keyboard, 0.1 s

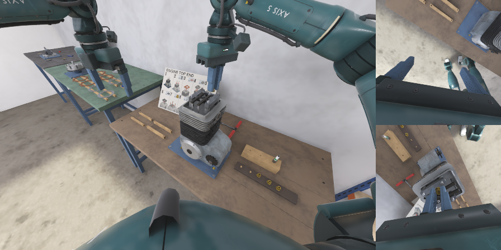R 81 182 378, 0 100 0, -84 0 -54, 11. L -244 195 385, 0 100 0, 94 0 -34, 110. Base. Head -7 43. Camera 581, 0 68 73, 100 0 0

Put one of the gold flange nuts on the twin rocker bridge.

R> a17 f2 w9 q3 x5
